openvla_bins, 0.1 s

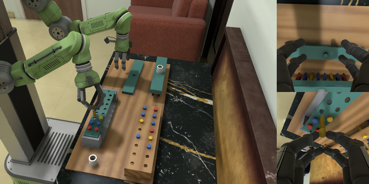R -174 57 979, 18 92 35, 87 -32 38, 11, tips 18 -14 146, 18 13 146, -18 7 144, -18 -6 144. L -82 -154 1288, -4 73 69, 18 -67 72, 71, tips 18 43 146, 18 -43 146, -18 -43 146, -18 43 146. Base. Camera 1597, 4 -73 -69

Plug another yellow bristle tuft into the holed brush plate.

128 128 128 128 128 128 0 128 128 128 128 128 128 128 128 128 128 128 128 128 128 128 128 128 128 143 128 128 128 128 128 128 128 128 128 128 128 128 128 128 128
